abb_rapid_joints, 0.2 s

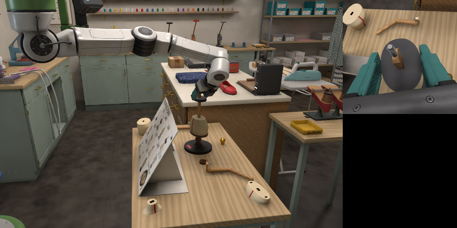R joints -26 91 120 35 -72 -93 64, 941 248 281, -19 70 -69, 96 26 0, 58. Torso joints 505. Base. Camera 633 -954 654, 13 93 -35, 99 -14 -1
MoveAbsJ [-26.1,90.8,119.7,35.4,-72.4,-93.4,64.2], vmax, fine, tool0;
g_MoveTo 57.5;
Set_torso [504.8];
Set_base [0.0,0.0,0.0];

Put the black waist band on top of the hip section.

MoveAbsJ [-23.7,85.2,119.1,29.1,-69.9,-90.0,64.6], vmax, fine, tool0;
g_MoveTo 47.6;
Set_base [-0.1,-0.2,0.0];
